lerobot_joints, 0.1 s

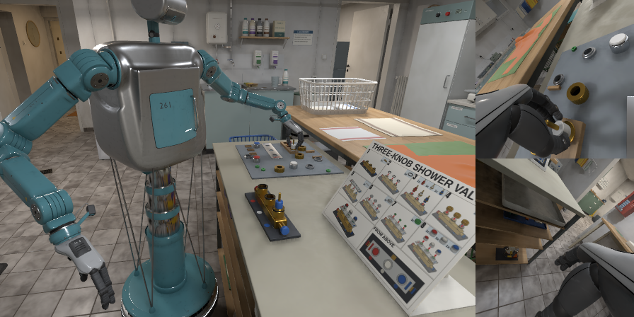R joints -28 48 10 102 45 -36 5, 331 -461 798, 0 0 -100, 100 0 0, 96, tips 15 -12 123, 21 106 124, 4 106 125. L joints -27 56 32 64 93 -46 -48, 278 690 852, 0 1 -100, -99 -12 0, 25, tips 15 -27 125, 24 -68 125, 6 -66 126. Torso joints 377. Base. Camera 915 -680 1337, -56 75 -36, 80 60 1
{"right_j1.pos": -27.9, "right_j2.pos": 47.8, "right_j3.pos": 9.6, "right_j4.pos": 102.2, "right_j5.pos": 44.7, "right_j6.pos": -36.0, "right_j7.pos": 4.6, "right_grip.pos": 100, "right_thumb_x.pos": 15.0, "right_thumb_y.pos": -12.0, "right_thumb_z.pos": 123.1, "right_index_x.pos": 21.2, "right_index_y.pos": 105.6, "right_index_z.pos": 124.3, "right_middle_x.pos": 4.0, "right_middle_y.pos": 106.3, "right_middle_z.pos": 125.3, "left_j1.pos": -27.1, "left_j2.pos": 56.1, "left_j3.pos": 32.3, "left_j4.pos": 64.4, "left_j5.pos": 93.0, "left_j6.pos": -45.9, "left_j7.pos": -48.2, "left_grip.pos": 26, "left_thumb_x.pos": 15.0, "left_thumb_y.pos": -27.4, "left_thumb_z.pos": 124.5, "left_index_x.pos": 23.6, "left_index_y.pos": -68.3, "left_index_z.pos": 125.2, "left_middle_x.pos": 5.9, "left_middle_y.pos": -66.3, "left_middle_z.pos": 125.7, "t1.pos": 376.9, "forward.pos": 0.0, "left.pos": 0.0, "turn_left.pos": 0.0}

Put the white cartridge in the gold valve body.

{"right_j1.pos": -28.0, "right_j2.pos": 47.8, "right_j3.pos": 9.7, "right_j4.pos": 102.2, "right_j5.pos": 44.7, "right_j6.pos": -36.0, "right_j7.pos": 4.6, "right_grip.pos": 100, "right_thumb_x.pos": 15.0, "right_thumb_y.pos": -12.0, "right_thumb_z.pos": 123.1, "right_index_x.pos": 21.2, "right_index_y.pos": 105.6, "right_index_z.pos": 124.3, "right_middle_x.pos": 4.0, "right_middle_y.pos": 106.3, "right_middle_z.pos": 125.3, "left_j1.pos": -27.1, "left_j2.pos": 56.1, "left_j3.pos": 32.3, "left_j4.pos": 64.4, "left_j5.pos": 93.0, "left_j6.pos": -45.9, "left_j7.pos": -48.2, "left_grip.pos": 17, "left_thumb_x.pos": 15.0, "left_thumb_y.pos": -32.4, "left_thumb_z.pos": 124.5, "left_index_x.pos": 23.6, "left_index_y.pos": -64.3, "left_index_z.pos": 125.2, "left_middle_x.pos": 5.9, "left_middle_y.pos": -60.3, "left_middle_z.pos": 125.7, "t1.pos": 376.9, "forward.pos": 0.0, "left.pos": 0.0, "turn_left.pos": 0.0}
